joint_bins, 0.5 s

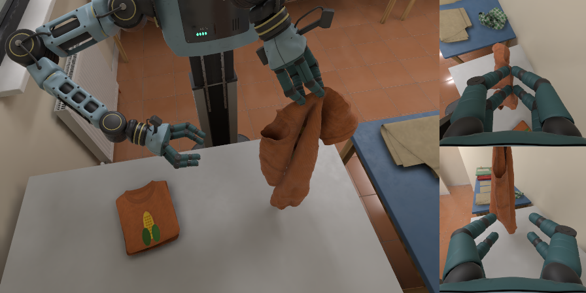R joints 40 84 -66 124 163 -23 -11, 430 -137 1164, 38 89 -27, 92 -39 1, 50, tips 19 -33 131, 19 33 131, -19 34 131, -19 -34 131. L joints 127 20 -99 99 88 -106 -136, 494 103 1367, 50 42 -76, 82 -51 26, 0, tips 19 4 132, 19 -11 132, -19 -7 132, -19 7 132. Torso joints 875. Base. Camera 810 -125 1753, -53 7 -84, 23 97 -6

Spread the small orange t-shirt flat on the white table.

12 101 236 126 133 126 103 116 128 128 128 128 128 128 128 128 128 128 128 128 150 91 84 102 147 130 93 0 128 128 128 128 128 128 128 128 128 128 128 128 128 128 128 128
